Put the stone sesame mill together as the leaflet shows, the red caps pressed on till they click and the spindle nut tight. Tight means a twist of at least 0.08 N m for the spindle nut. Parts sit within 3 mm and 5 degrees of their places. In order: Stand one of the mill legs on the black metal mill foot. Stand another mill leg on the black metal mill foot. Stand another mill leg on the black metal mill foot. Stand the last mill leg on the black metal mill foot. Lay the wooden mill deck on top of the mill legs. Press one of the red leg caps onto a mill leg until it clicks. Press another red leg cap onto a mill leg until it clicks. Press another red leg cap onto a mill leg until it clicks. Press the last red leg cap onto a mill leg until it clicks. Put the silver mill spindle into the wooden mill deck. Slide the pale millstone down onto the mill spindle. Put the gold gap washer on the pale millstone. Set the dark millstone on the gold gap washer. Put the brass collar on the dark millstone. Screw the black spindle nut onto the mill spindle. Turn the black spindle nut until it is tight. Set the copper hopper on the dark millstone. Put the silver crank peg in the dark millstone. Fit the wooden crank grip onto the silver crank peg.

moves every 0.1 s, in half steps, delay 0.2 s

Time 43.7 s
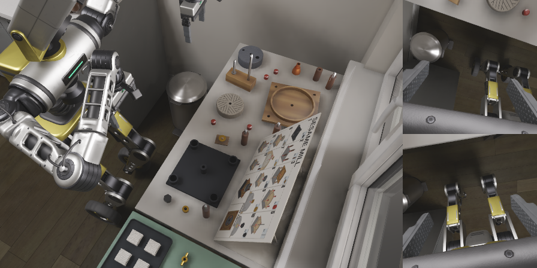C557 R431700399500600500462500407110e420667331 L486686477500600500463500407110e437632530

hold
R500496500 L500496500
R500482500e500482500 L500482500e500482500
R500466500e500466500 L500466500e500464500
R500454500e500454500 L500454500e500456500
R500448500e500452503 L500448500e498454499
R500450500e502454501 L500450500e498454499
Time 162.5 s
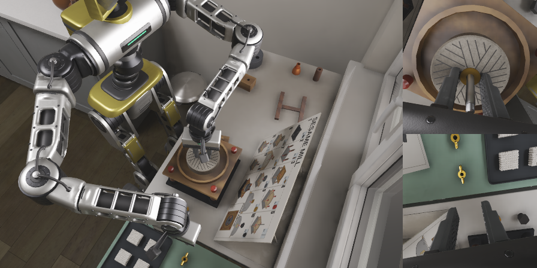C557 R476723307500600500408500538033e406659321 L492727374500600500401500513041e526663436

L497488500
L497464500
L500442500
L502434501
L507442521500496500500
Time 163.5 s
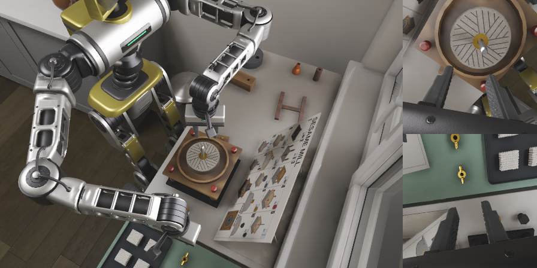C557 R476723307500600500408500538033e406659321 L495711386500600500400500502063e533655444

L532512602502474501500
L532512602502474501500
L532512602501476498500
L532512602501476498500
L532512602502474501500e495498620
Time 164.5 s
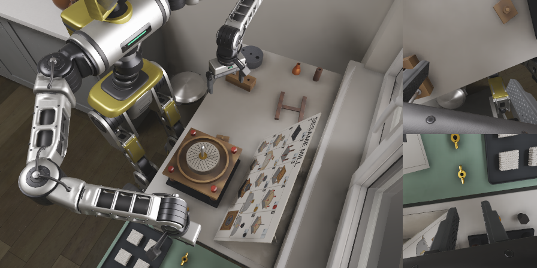C557 R476723307500600500408500538033e406659321 L512716438500600500409499458110e540655505

L532512602503476500500
L532512602500476500500
L532510602500474500500
L532510602501474498500
L531510600501476498500
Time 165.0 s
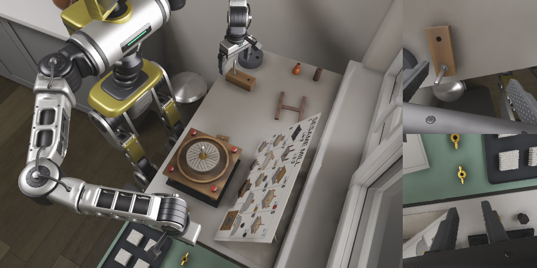C557 R476723307500600500408500538033e406659321 L522720468500600499423499436110e519653537

L532510602502476501500e407490547
L532510602502474501500
L531512600500474500500
L529524596501472498500
L528540591501470498500e467494507
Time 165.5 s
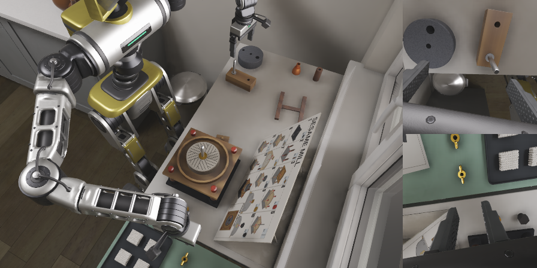C557 R476723307500600500408500538033e406659321 L531722496500600500440500420110e494649553

L523556571500472500500e488504503
L515568542500474500500e512510497
L506558518501482498500
L501528506501492498500
hold
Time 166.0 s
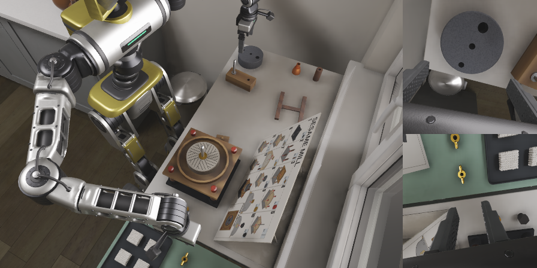C557 R476724307500600500408500538033e406659321 L536736514500600500462500407110e486648555

hold
L501500498
L501512498
L501534496
L501550496
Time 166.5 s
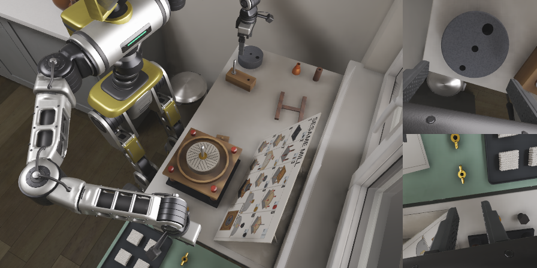C557 R476723307500600500408500538033e406659321 L536738515500600500464500407110e488648554

L501556498
L503552500
L510544497
L514530495
L516512492
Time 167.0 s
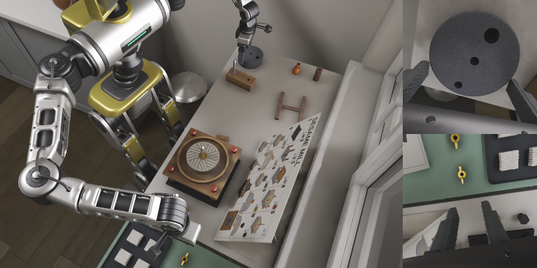C557 R476723307500600500408500538033e406659321 L537752514500600500464500407110e496649552

L518502494
L519500492
L515500494
hold
L505500497500502500460
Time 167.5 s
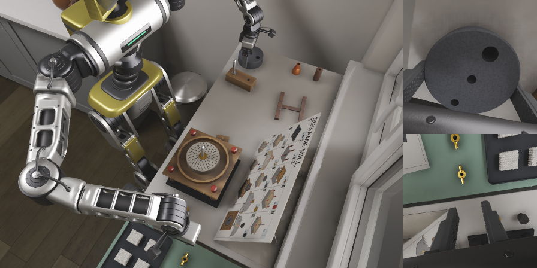C557 R476723307500600500408500538033e406659321 L541754512500600500464500407110e502651549

L504500498500500500490
L501500498500500500460
L501500498500500500490
L500500500500500500490
L500500500500500500490
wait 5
L500482500
L500458500500504500500e469498517
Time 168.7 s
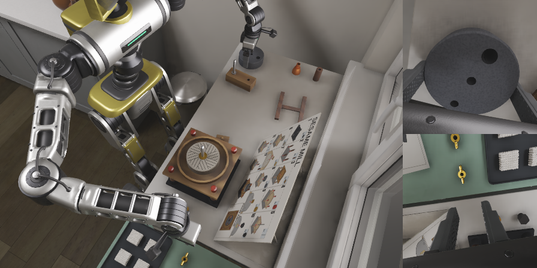C557 R476723307500600500408500538033e406659321 L542754512500600500464500407110e503651548

L501426498498510499500e448496520
L501396496498518499500
L498386493501522498500
L495388483501524498500
L487404462500528500500e481502505
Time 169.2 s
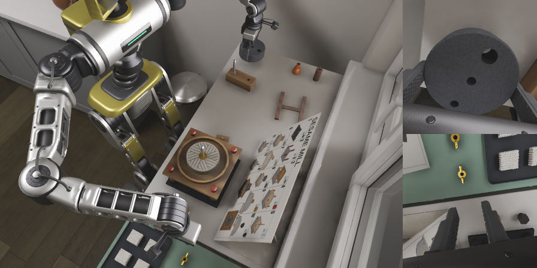C557 R476723307500600500408500538033e406659321 L542741512499600500457500410110e494650552

L478420434500530500500
L469442413500528500500
L467462400498526499500
L465476396498524499500
L462478396500522500500
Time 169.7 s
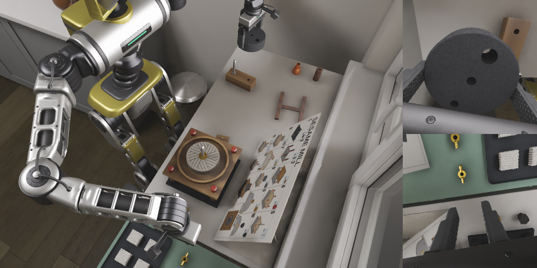C557 R476723307500600500408500538033e406659321 L537718499500600501436500423110e492649553

L462480396499522502500
L463480395497524500500
L463478398498524499500
L463478398500524500500
L462478396497524500500e590498398
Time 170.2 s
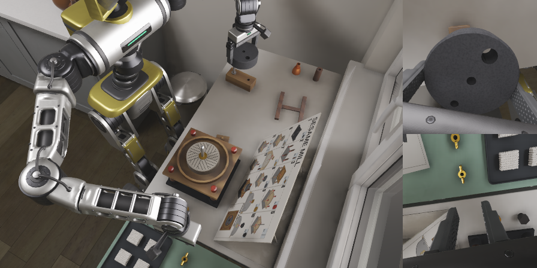C557 R476723307500600500408500538033e406659321 L528714474500600501422500438110e514652541

L462480396497524500500
L463478398498522499500
L463478398500522500500
L465478396500524500500
L462478396497524500500
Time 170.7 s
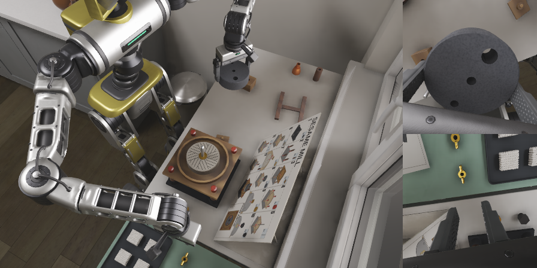C557 R476723307500600500408500538033e406658321 L517709443500600501409500459110e537652512

L462478396497522500500
L462478399497522500500e501490382
L463478398498524499500e492484384
L463478398498524499500e484484391
L463478398498524499500e473486392
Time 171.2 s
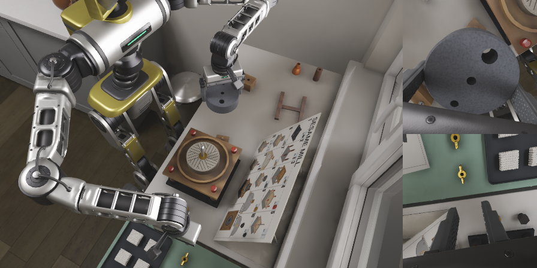C557 R476723307500600500408500538033e406658321 L508705418500600501403500477110e543651477

L463478398497524500500e467490400
L463480398499524502500e458490404
L465486402497524500500e455492414
L475508422498522499500e461504434
L484524446498518499500e472512458
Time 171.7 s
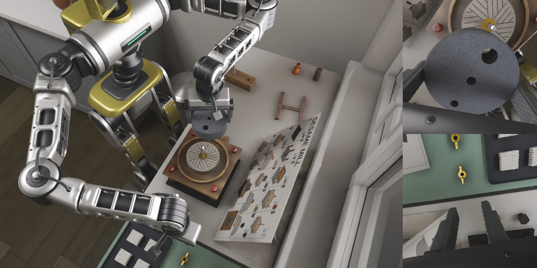C557 R476723306500600500408500538033e406658321 L497701390500600501400500499110e535648448

L494522475497510500500e486512479
Le500504500
hold
hold
L500494500
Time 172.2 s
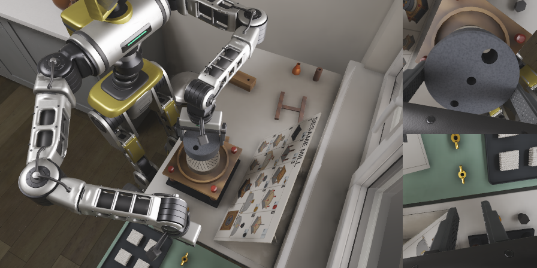C557 R476723306500600500408500538033e406658321 L492705375500600500401500515110e528651437

hold
L499500502
L499510502500498500500
L499516502
L499514502
L499508502
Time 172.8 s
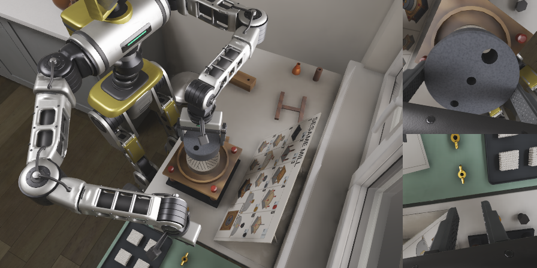C557 R476723306500600500408500538033e406658321 L492707375500600500401500514110e528652438

hold
hold
L500494500
hold
L500502500
L500516500
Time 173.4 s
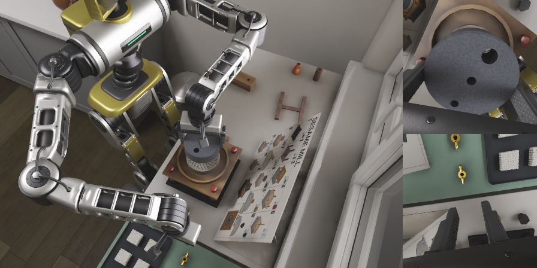C557 R476723306500600500408500538033e406658321 L492710376500600500401500514110e528653438

L500532500
L500544500
L500544500
L500534500
L499520502
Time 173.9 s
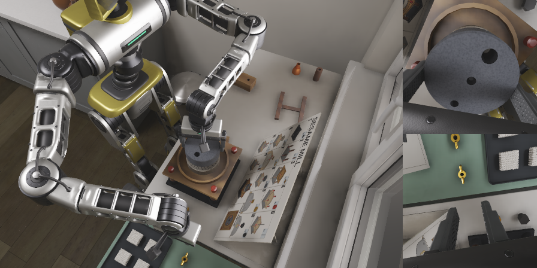C557 R476723306500600500408500538033e406658321 L492716376500600500401500514110e528658438

hold
hold
L498496499
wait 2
L500496500
L500500500500500500514
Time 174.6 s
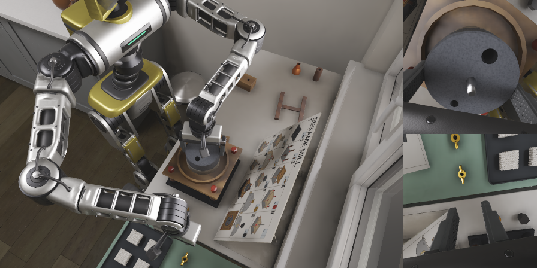C557 R476723307500600500408500538033e406658321 L492723376500600500401500514110e528661438

hold
R499502504500500500517 L500496500e502492501
R501518528500508500500 L500476500e505480504
R498536557500516500500 L502454501
R498548577500522500500 L505438504500498500500
R496556589500526500500 L514438511500494500500
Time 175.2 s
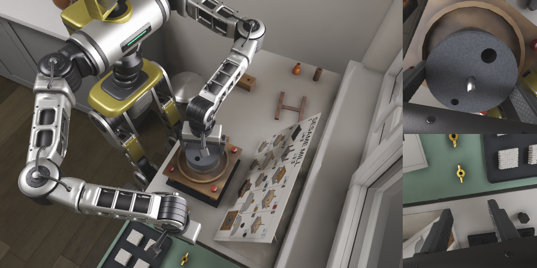C557 R476725309500600500409500541050e406659321 L492721376500600500401500514110e528659437

R498560593500528500500 L542462533500488500500
R498562587500528500500 L569488554500480500500
R499566570500526500500 L581500566500476500500
R499564550503524500500e517526508 L581502566500476500500e539494584
R499540527503514500500 L581502566502476501500
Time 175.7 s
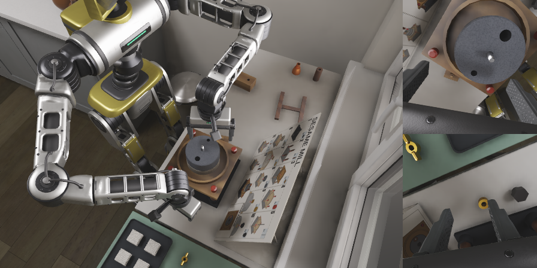C557 R476738330500600500419500559050e407666322 L498710380500600500400500507110e534653446

R500512510500504500500 L581506566502474501500
L576522562500472500500
L569540554501470498500
L547558537501472498500
R500500497 L524566519500478500500
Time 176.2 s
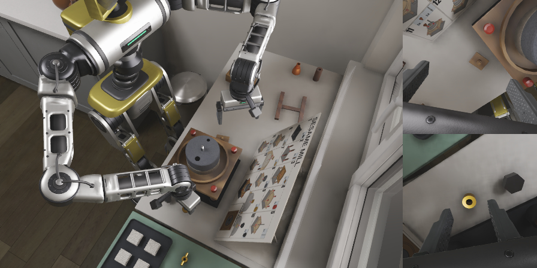C557 R476749339500600500428500569050e410670324 L522712400499600500402499480110e542654469

L509544507500488500500
hold
L500500500
hold
R500504500
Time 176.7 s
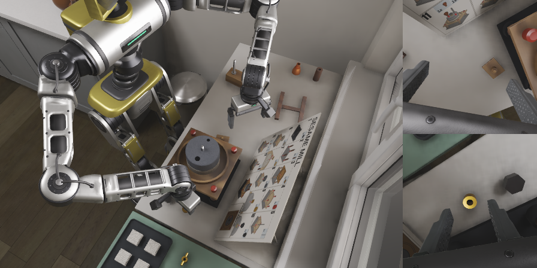C557 R476749339500600500428500569050e410670324 L529724405500600500407500464110e542660475

R500522500
R502540501
R502542501
R500530500
R500516500
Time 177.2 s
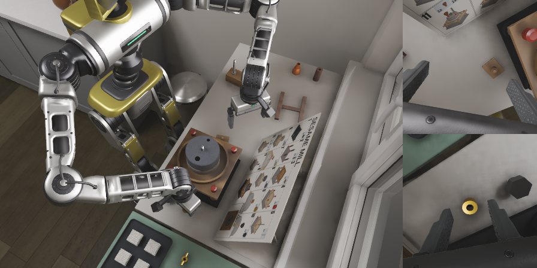C557 R476754339499600500428499569050e411672324 L529723405500600500406500465110e542660475

hold
R500500500
R500500500500500500460
R500500500500500500460
R500500500500500500460
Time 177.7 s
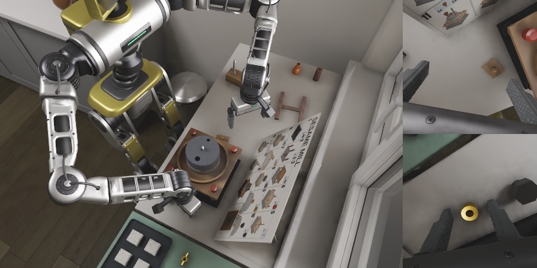C557 R476758339499600500428500569050e412674325 L529723405500600500406500465110e542660475

R500500500500500500490
R500500500500500500490
R500500500500500500490
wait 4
R500466500500496500500
R500430500500492500500
R500404500500486500500
R500396500500480500500
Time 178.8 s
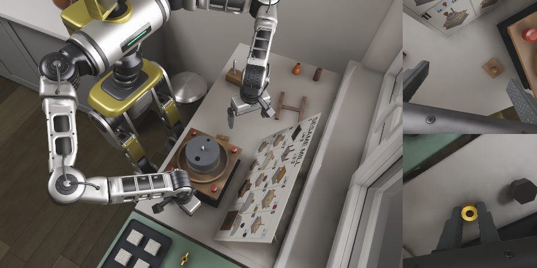C557 R476755339499600500427500568021e411673325 L529724405500600500406500465110e542660475

R500392500500478500500
R500392500500478500500
R502392507502478501500
R506394515500478503500e508452496
R517406536499476502500 Le501490498
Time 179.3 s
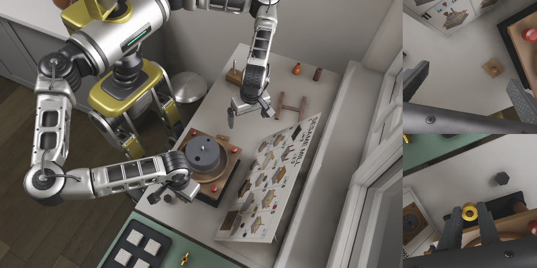C557 R476730339500600500417501556021e407661322 L529723405500600500406500465110e542660475

R526420558500474500500
R534440577500474500500
R539458589500476500500
R543470595502478501500
R541480593502478501500
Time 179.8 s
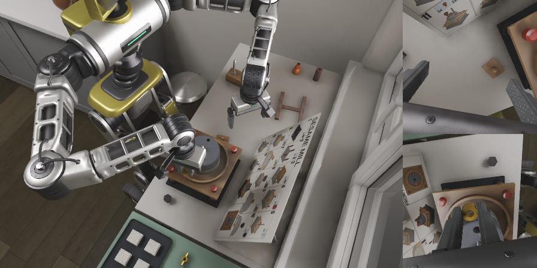C557 R481704351500600500406500534021e415651322 L529723405500600500406500465110e543658475

R533506574500480500500
R523526551501484498500
R510524526501490498500
hold
hold
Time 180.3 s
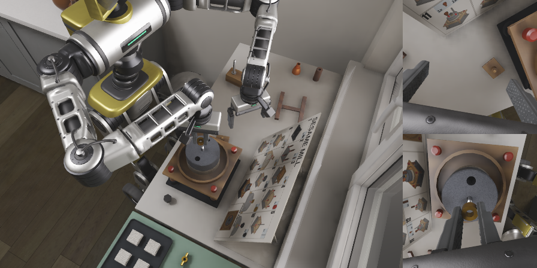C557 R491702372499600500401499515021e434650329 L529723405500600500406500465110e543658475

hold
R502516501
R502532504
R502534504
R502526501
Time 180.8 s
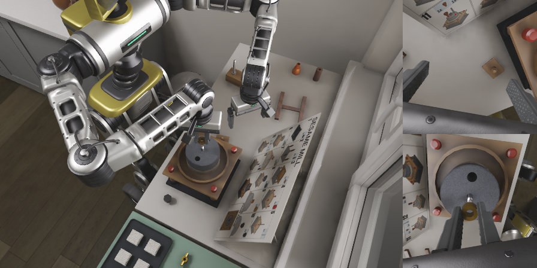C557 R491704373500600500401500514021e434652329 L529723405500600500406500465110e543658475

R500520500
R498518499
R498518499
R498520499
R498522499
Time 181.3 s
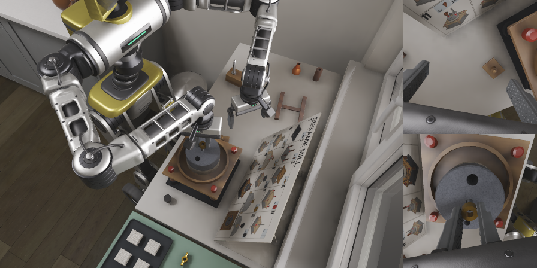C557 R492711374500600500401500514021e435655329 L529723405500600500406500465110e543658475

R500522497
hold
R501504498
hold
hold
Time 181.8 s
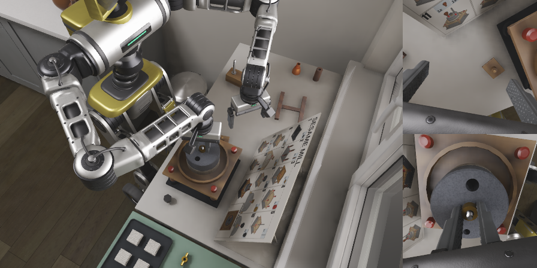C557 R491717373500600500401500514021e434658329 L529723405500600500406500465110e543658475

R500500500500500500515
hold
hold
hold
R500496500
R500474500
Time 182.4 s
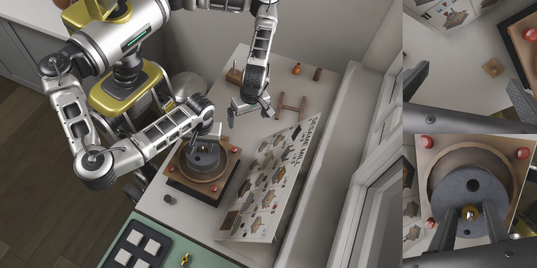C557 R491717373500600500401500514036e434658329 L529723405500600500406500465110e543658475

R495450496500500500516
R471452475
R446470452500498500500e435476469
R430486437
R424496435500498500500
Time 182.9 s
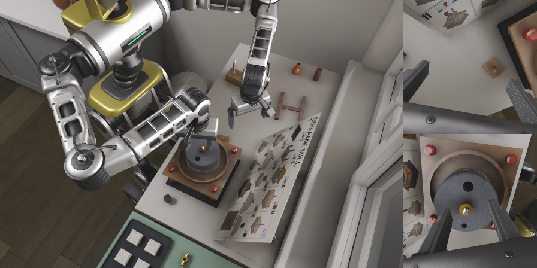C557 R487708370500600500401500514052e431654328 L529724405500600500406500465110e543658475

R424506435
R425518436499498502500
R435540444499496502500
R447564454
R468584470502498501500
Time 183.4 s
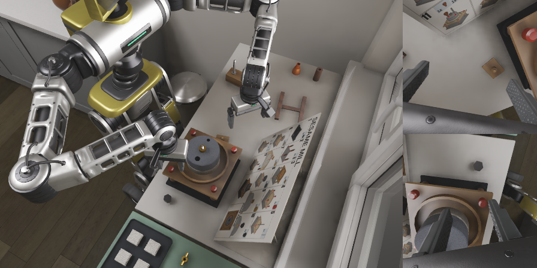C557 R469709354501600500401501512052e405653321 L529723405500600500406500465110e543659475

R485596486500498500500
R495602496e505532504
R500600500500498500500e515530504
R500590500500498500500
R500574500500498500500
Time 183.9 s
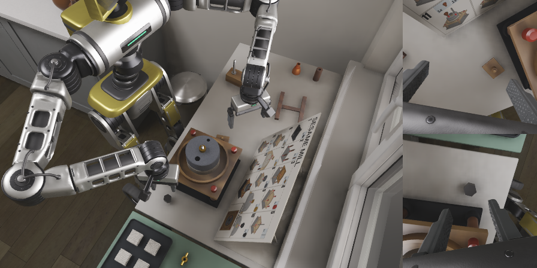C557 R461734347500600500400500509052e395661321 L529723405500600500406500465110e543659475

R500542500
hold
hold
R500498500
hold
hold
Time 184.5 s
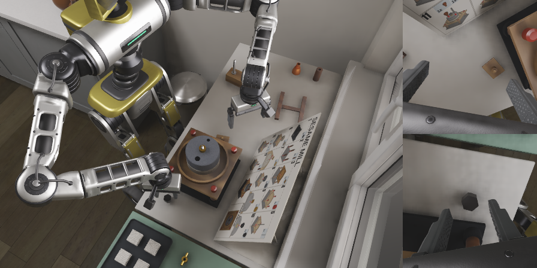C557 R461747347500600500400500508052e398667322 L529723405500600500406500465110e543658475

R500522500
R500542500
R499544502
R500530500
R500516500
hold
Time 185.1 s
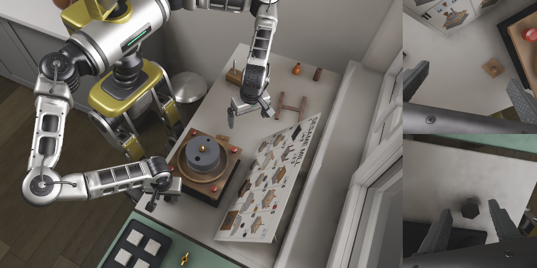C557 R461754347500600500400500508052e399670323 L529723405500600500406500465110e543658475

hold
R500500500500498500460
R500500500500500500460
R500500500500500500466
hold
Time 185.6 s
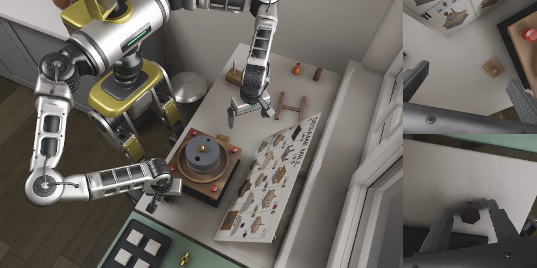C557 R461756347500600500400500508034e400671323 L529723405500600500406500465110e543658475

hold
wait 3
R500468500500494500500
R500434500500488500500
R500412500500480500500
R502404501500472500500
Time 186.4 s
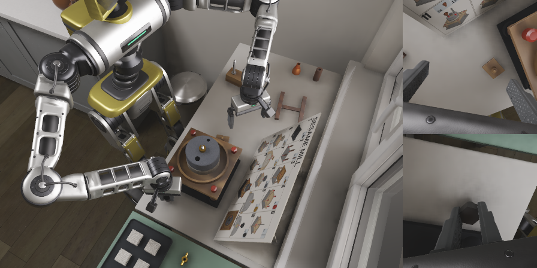C557 R461753347500600500400500506023e399670323 L529723405500600500406500465110e543658475

R508398506500468500500
R515400514499466502500
R529408525499466502500e537460496
R542416538502466501500
R551428545502466501500
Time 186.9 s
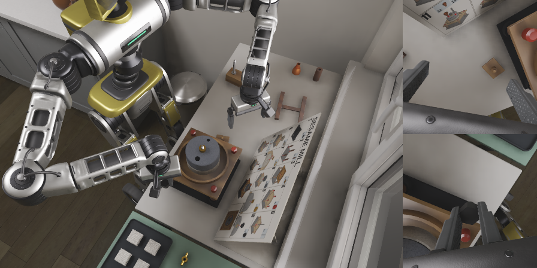C557 R463725349500600500403500477023e397660321 L529723405500600500406500465110e543658475

R559436551500468500500
R564442555500468500500
R565444556500468500500
R567446557500468500500
R564454555500468500500
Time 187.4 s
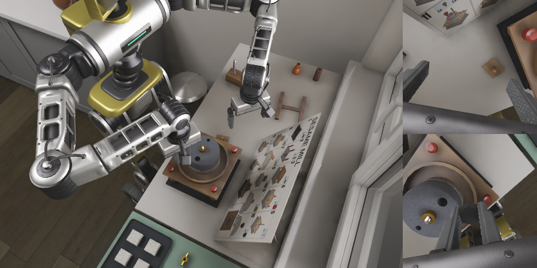C557 R479706362500600500415500448023e416652322 L529723405500600500406500465110e543658475

R548486540500472500500
R530514523501470498500
R513520510501444498500
R505508504500412497500e502498501
R500500500498396499500
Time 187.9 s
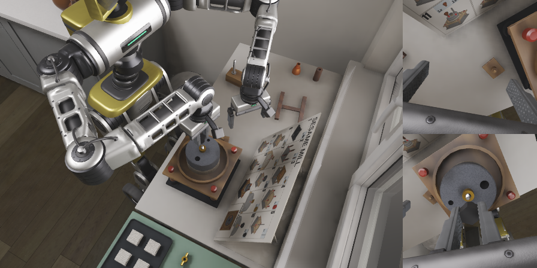C557 R491700373499600500431500428023e434649329 L529723405500600500406500465110e543658475

R498500499500394500500
R500500500500392500500
R500500500500400500500
R500500500499438502500
R500500500500478500500
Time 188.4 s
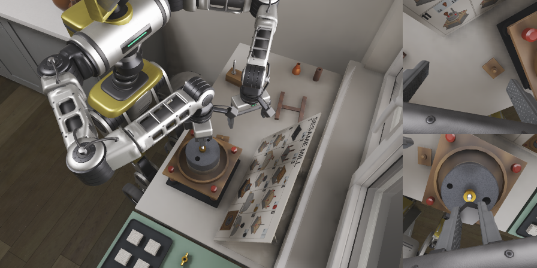C557 R491701373500600500526500403023e434649329 L529723405500600500406500465110e543659475

hold
R500500500500500500500
R500504500
R502516501
R502530501
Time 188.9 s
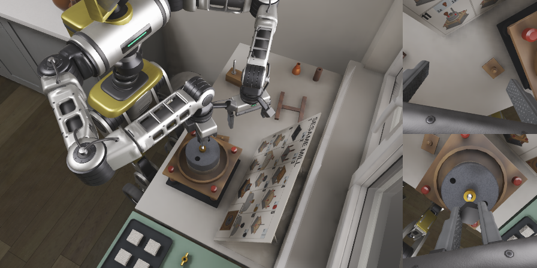C557 R491701373500600500543500410023e434650329 L529723405500600500406500465110e543659475

R499530502
R499524502
R500518500
R500514500
R500512500
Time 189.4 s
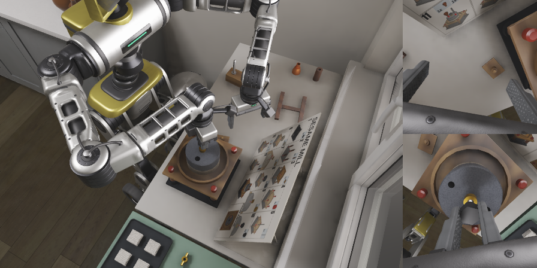C557 R491708374500600500543500410023e435653329 L529723405500600500406500465110e543659475

R500510500
R500506500
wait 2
R500508497
R500510497500508500500
R500510497500546500500
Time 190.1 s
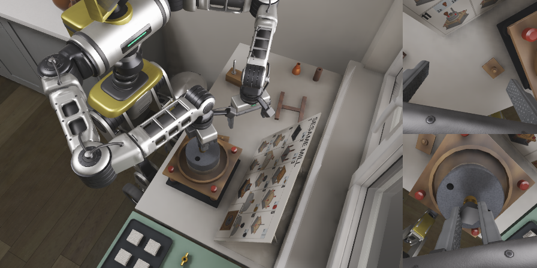C557 R491710374500600500543500410023e435654329 L529723405500600500406500465110e543659475

R500510497500586500500
R498510496500606500500
R498510496500612500500
R498510496500612500500
R500510497502612501500
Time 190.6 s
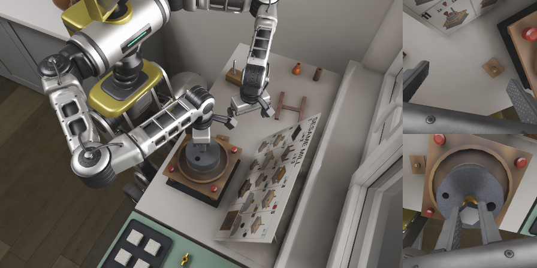C557 R491710373500600500502500400023e435655329 L529723405500600500406500465110e543659475

R500510497502612501500
R498510499500612500500e500498500
R497510498500612500500
R497510498502610501500
R498510499503610500500
